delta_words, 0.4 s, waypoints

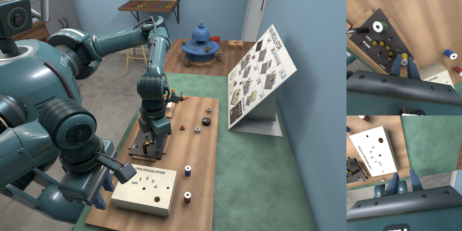R -158 406 219, 0 100 0, -20 0 -98, 30. L -65 492 442, -1 100 -2, 52 -1 -85, 17. Base. Camera 548, -2 65 76, 100 3 0

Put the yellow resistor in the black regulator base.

L down 9 close 3 B500500500
